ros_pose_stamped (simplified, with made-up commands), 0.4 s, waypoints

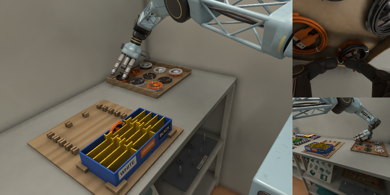R 987 -211 894, 22 42 -88, -57 79 24, 13, tips 0 -19 158, 30 124 157, 0 17 160, -30 124 157. Base. Camera 136 476 1339, 62 -62 -49, -73 -68 -5
pose: {position: {x: 0.9874, y: -0.2110, z: 0.8945}, orientation: {x: -0.275, y: 0.930, z: 0.177, w: 0.168}}
gripper: {position: 0.0128}
thumb: {thumb_x: 0.0000, thumb_y: -0.0193, thumb_z: 0.1582}
index: {index_x: 0.0303, index_y: 0.1243, index_z: 0.1567}
middle: {middle_x: 0.0000, middle_y: 0.0168, middle_z: 0.1605}
ring: {ring_x: -0.0303, ring_y: 0.1242, ring_z: 0.1572}
base: {forward: 0.0000, left: 0.0000, turn_left: 0.000}

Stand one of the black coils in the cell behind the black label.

pose: {position: {x: 0.9873, y: -0.2120, z: 0.8888}, orientation: {x: -0.275, y: 0.930, z: 0.176, w: 0.169}}
gripper: {position: 0.0127}
thumb: {thumb_x: 0.0000, thumb_y: -0.0196, thumb_z: 0.1584}
index: {index_x: 0.0303, index_y: 0.1242, index_z: 0.1568}
middle: {middle_x: 0.0000, middle_y: 0.0169, middle_z: 0.1604}
ring: {ring_x: -0.0303, ring_y: 0.1245, ring_z: 0.1570}
